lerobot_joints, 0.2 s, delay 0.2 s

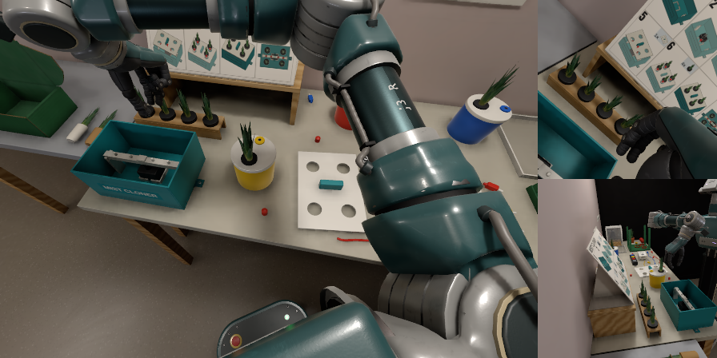R joints 102 13 -89 89 71 -102 99, 561 54 240, -11 1 -99, 89 -45 -10, 22, tips 15 28 124, 24 65 125, 6 64 125, -10 41 63, -22 40 57. Torso joints 670. Base. Head -22 57. Camera 119 -27 557, 50 -20 -84, -37 -93 0
{"j1.pos": 102.4, "j2.pos": 12.7, "j3.pos": -89.3, "j4.pos": 89.4, "j5.pos": 71.4, "j6.pos": -101.9, "j7.pos": 98.8, "grip.pos": 23, "thumb_x.pos": 15.4, "thumb_y.pos": 27.5, "thumb_z.pos": 124.2, "index_x.pos": 23.5, "index_y.pos": 64.6, "index_z.pos": 125.2, "middle_x.pos": 6.0, "middle_y.pos": 64.4, "middle_z.pos": 125.1, "ring_x.pos": -10.0, "ring_y.pos": 41.2, "ring_z.pos": 63.1, "little_x.pos": -22.0, "little_y.pos": 40.0, "little_z.pos": 57.0, "t1.pos": 669.6, "forward.pos": 0.0, "left.pos": 0.0, "turn_left.pos": 0.0, "pan.pos": -21.7, "tilt.pos": 57.4}

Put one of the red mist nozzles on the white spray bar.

{"j1.pos": 106.8, "j2.pos": 29.7, "j3.pos": -89.2, "j4.pos": 103.3, "j5.pos": 74.4, "j6.pos": -100.6, "j7.pos": 93.1, "grip.pos": 23, "thumb_x.pos": 15.3, "thumb_y.pos": 28.0, "thumb_z.pos": 124.2, "index_x.pos": 23.4, "index_y.pos": 64.5, "index_z.pos": 125.2, "middle_x.pos": 6.0, "middle_y.pos": 64.6, "middle_z.pos": 125.1, "ring_x.pos": -10.0, "ring_y.pos": 41.2, "ring_z.pos": 65.1, "little_x.pos": -20.9, "little_y.pos": 39.6, "little_z.pos": 58.9, "t1.pos": 669.5, "forward.pos": 0.0, "left.pos": 0.1, "turn_left.pos": 0.0, "pan.pos": -21.7, "tilt.pos": 57.4}
